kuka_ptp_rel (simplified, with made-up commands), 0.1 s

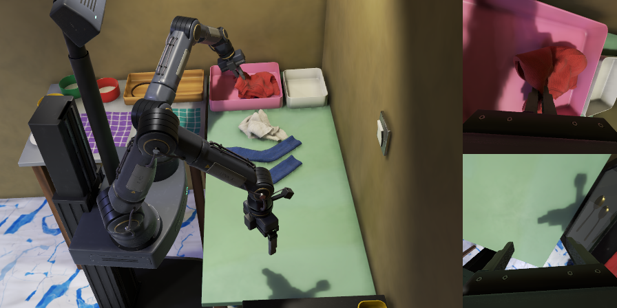R joints -27 32 -25 105 -10 48 -24, 446 -174 171, 0 -1 -100, 61 -80 1, 99. L joints 70 44 -8 61 29 51 5, 298 756 82, 39 5 -92, 91 12 40, 7. Torso joints 536. Base. Camera 527 -1093 1368, -12 72 -68, 99 11 -6

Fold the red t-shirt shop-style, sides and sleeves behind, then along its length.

L: PTP_REL {A1 -1.93, A2 -1.15, A3 -1.50, A4 -1.83, A5 -1.94, A6 3.20, A7 3.01}
L: GRIP(6.0)
